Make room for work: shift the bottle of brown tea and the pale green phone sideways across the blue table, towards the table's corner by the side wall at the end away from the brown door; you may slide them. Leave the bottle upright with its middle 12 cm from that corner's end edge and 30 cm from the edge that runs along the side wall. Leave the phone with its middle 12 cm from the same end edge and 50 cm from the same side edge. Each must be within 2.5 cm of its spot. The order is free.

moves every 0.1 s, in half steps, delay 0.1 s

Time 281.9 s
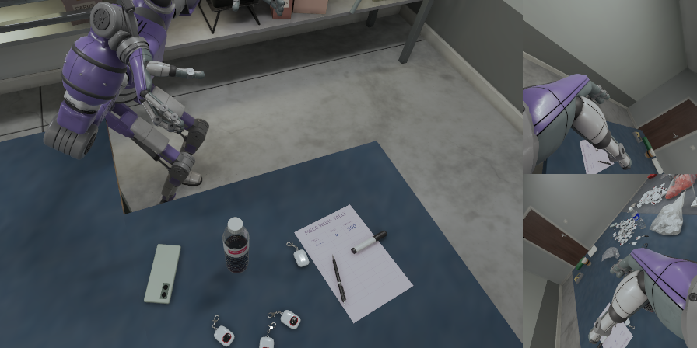C556 R476631382594529479472526408096t515488623i521606624m504606625r487607622e401671391 L510629464525514404403495475096t515512623i521394624m504394625r487393622e518652553

hold
R504508493500500504500t500506501i500494501m500494500r500494500
R509518482499500511500t500511501i500489501m500488500r500488500
R518534469501500521500t500511501i500488501m500488500r500488500
R525548457500502530500t500512500i500488500m500488500r500488500
R530558446500502534500t500512500i500489500m500488500r500488500
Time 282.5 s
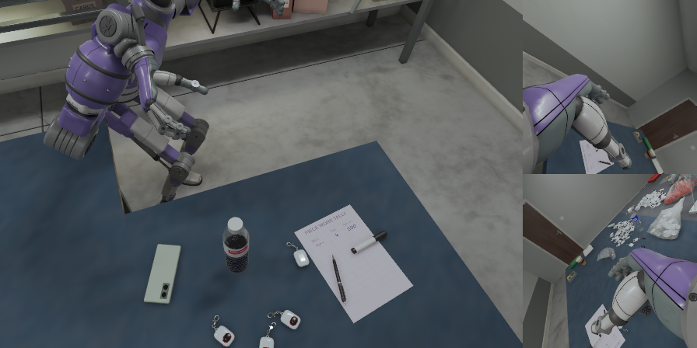C556 R478637377590539480469523408080t515499624i521594626m504595625r488595622e401671391 L510629464525514404403495475096t515512623i521394624m504394625r487393622e518652553

R534564443500500536500t500512500i500489500m500488500r500488500
R535566441499500538500t500502500i500500499m500499500r500494500
R534564443499502538500t500513500i500494500m500497500r500495500
R535564446500502538500t500502500i500497500m500497500
R534566448500502536500t500504500i500494500r500497500
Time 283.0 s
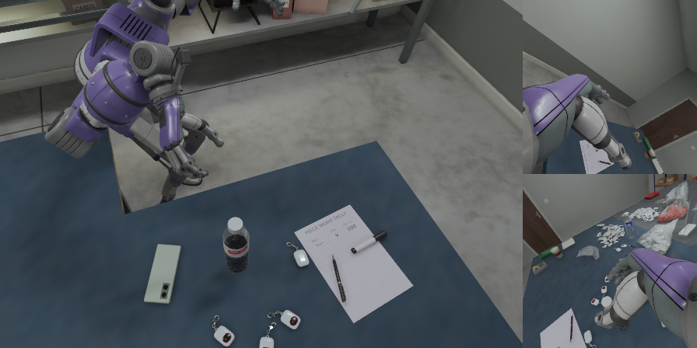C556 R486655362571567479462511408056t515513625i521583625m504585625r488582622e403668390 L510629463525514404403495475096t515512623i521394624m504394625r487393622e518652553

R534570448500502536500t500503500m500498500
R533570449500502536500t501519497i500490499m500496499
R534572452499500538500t500499500i500499500m500499500
R532574456500500536500t500496500i500502500m500499500
R526568466500502527500
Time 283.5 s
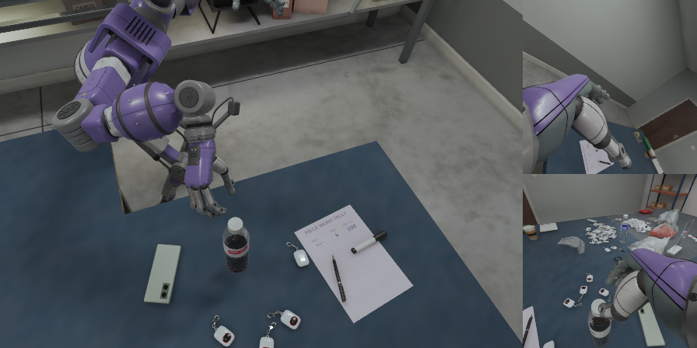C556 R494675348544587478460497408040t515522624i521575625m504580625r488580622e411660389 L510629464525514404403495474096t515512623i521394624m504394625r487393622e518652553

R517554480500502513500
R510534489499500506500
Rt500499500
R502502501
hold
